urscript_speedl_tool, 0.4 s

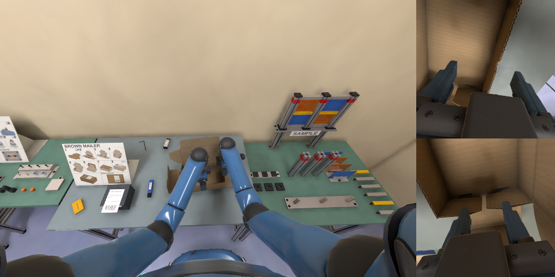R 87 789 453, 0 100 1, -14 -1 99, 53. L -35 772 376, 1 100 -1, 20 -1 -98, 89. Base. Camera 869, 0 76 66, 100 0 0

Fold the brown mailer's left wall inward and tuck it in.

speedl(in_tool([0.000, 0.000, 0.000, 0.00, 0.00, 0.00]), a=5) # right
rq_move(110) # right
speedl(in_tool([-0.132, -0.061, -0.053, -0.04, 0.10, -0.62]), a=5) # left
rq_move(0) # left
set_base([-0.001, 0.000, 0.001])
